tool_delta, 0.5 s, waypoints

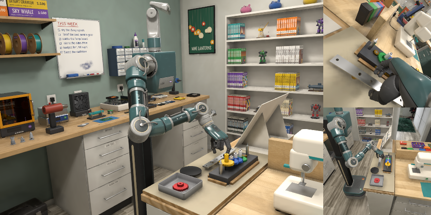R 259 491 1243, -1 100 0, 75 0 -66, 43, tips 15 18 124, 24 76 125, 6 76 125, -10 41 66, -22 39 59. Base. Camera 550, -1 20 98, 100 5 0

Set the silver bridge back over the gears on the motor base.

R502502520500500500499t500501500i500499500m500499500r500500500l500500500 B500500500
